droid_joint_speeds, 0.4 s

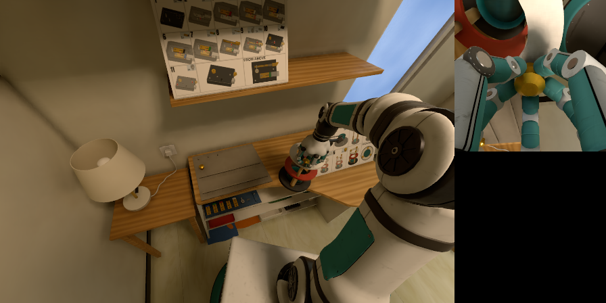R joints 6 12 111 0 57 -153, 529 -53 237, 0 0 -100, -84 55 0, 23, tips 0 -20 146, 18 -6 146, 11 15 146, -11 16 145, -19 -6 146. Torso joints 674. Camera 18 202 817, 64 13 -75, 20 -98 0

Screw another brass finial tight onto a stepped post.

[0.00, -0.01, 0.01, -0.01, -0.02, 2.00, 0.95, 0.000, 0.000, 0.000, 0.000, 0.000, 0.000, 0.000, 0.000, 0.000, 0.000, 0.000, 0.000, 0.000, 0.000, 0.000, 0.000]
